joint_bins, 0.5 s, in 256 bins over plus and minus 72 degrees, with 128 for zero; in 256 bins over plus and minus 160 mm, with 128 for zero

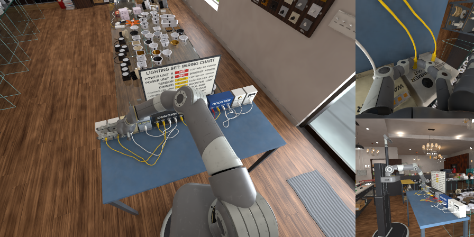R joints -20 81 40 71 -19 23 -83, 505 597 50, -9 58 -81, -34 75 57, 5, tips 0 -13 175, 30 126 155, 0 15 177, -30 126 156. Torso joints 930. Base. Head 5 54. Camera 10 162 970, 59 5 -81, 9 -100 0

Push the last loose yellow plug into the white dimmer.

128 127 128 129 129 128 129 0 128 128 128 128 128 128 128 128 128 128 128 128 128 128 128 128 128 128
